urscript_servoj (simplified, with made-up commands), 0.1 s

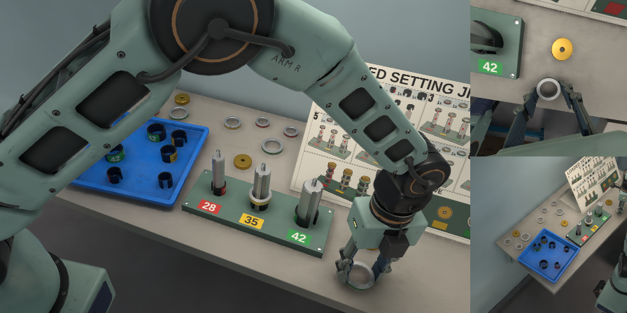R joints 63 45 -3 91 2 44 -84, 262 -497 25, 0 -1 -100, 29 -96 1, 53. Torso joints 347. Base. Camera -133 -333 653, 70 14 -70, 22 -98 2
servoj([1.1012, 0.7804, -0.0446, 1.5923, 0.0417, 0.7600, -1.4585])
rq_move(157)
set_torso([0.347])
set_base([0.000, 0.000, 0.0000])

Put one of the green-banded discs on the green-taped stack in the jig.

servoj([1.1001, 0.7309, -0.0460, 1.5894, 0.0384, 0.8115, -1.4561])
rq_move(174)
